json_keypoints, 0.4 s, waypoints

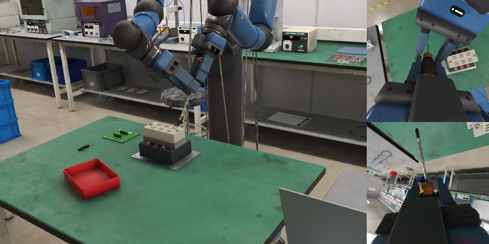R 644 26 250, -17 71 -68, -76 -54 -37, 44. L 625 38 273, 56 -26 -79, -69 -67 -27, 31. Base. Camera 1668 281 560, -90 -25 -36, -25 97 -5
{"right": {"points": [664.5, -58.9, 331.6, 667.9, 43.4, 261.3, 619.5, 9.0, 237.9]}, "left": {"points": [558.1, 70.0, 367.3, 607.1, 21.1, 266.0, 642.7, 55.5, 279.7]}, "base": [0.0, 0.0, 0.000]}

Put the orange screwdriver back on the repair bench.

{"right": {"points": [664.7, -58.9, 332.2, 656.9, 35.3, 256.4, 631.2, 17.1, 244.0]}, "left": {"points": [557.6, 70.3, 367.2, 617.4, 31.8, 270.1, 631.5, 45.4, 275.5]}, "base": [0.1, 0.0, 0.000]}
